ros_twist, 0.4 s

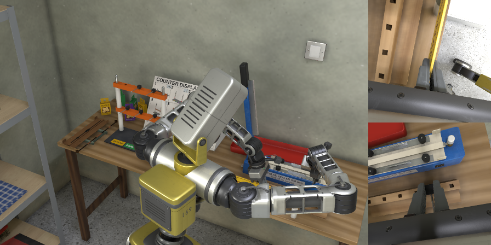R 555 -242 160, 48 13 -86, 27 -96 0, 15. L 407 -100 96, 9 -33 -94, -96 -27 0, 4. Base. Camera -814 -748 1294, 62 56 -54, 67 -74 0

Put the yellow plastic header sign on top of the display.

right_twist: {linear: {x: 0.000, y: 0.000, z: 0.000}, angular: {x: 0.00, y: 0.00, z: 0.00}}
right_gripper: {position: 0.001}
left_twist: {linear: {x: 0.000, y: 0.000, z: 0.062}, angular: {x: 0.00, y: 0.00, z: 0.00}}
left_gripper: {position: 0.000}
cmd_vel: {linear: {x: 0.000, y: 0.000}, angular: {z: 0.000}}
